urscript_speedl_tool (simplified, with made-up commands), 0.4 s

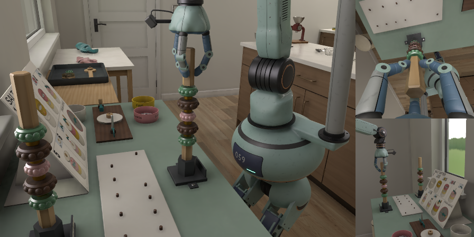R 29 163 726, 0 100 0, 39 0 92, 20, tips 0 -18 145, 16 10 146, -15 9 146. Camera 460, 0 37 93, 100 -1 0

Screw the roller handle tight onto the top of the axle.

speedl(in_tool([0.001, 0.001, 0.000, 0.00, 0.00, 0.29]), a=5)
rq_move(206)
set_thumb([0.000, -0.057, 0.024])
set_index([0.071, 0.037, 0.040])
set_middle([-0.073, 0.043, 0.043])
